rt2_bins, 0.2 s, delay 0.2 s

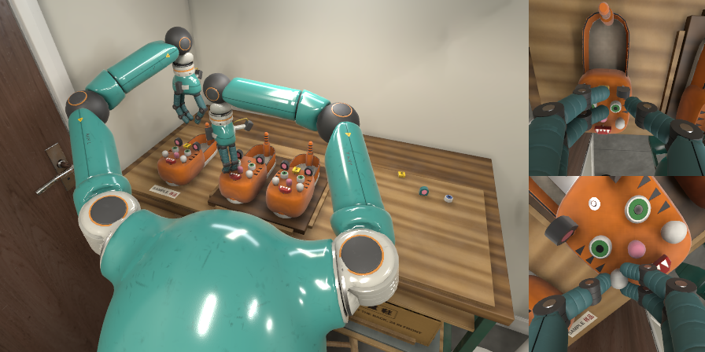R 430 131 122, 1 1 -100, -79 -61 -1, 7, tips 0 -13 144, 12 11 145, -12 11 145. L 565 283 188, 0 1 -100, -19 -98 -1, 16, tips 0 17 146, 12 -16 147, -12 -16 146. Base. Camera -271 -163 678, 76 20 -62, 23 -97 -3

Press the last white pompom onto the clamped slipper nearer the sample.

0 128 128 140 128 128 128 255 128 128 128 128 128 128 128 128 128 128 128 128 128 128 128 223 128 128 128 128 128 128 128 128 128 128 128 128
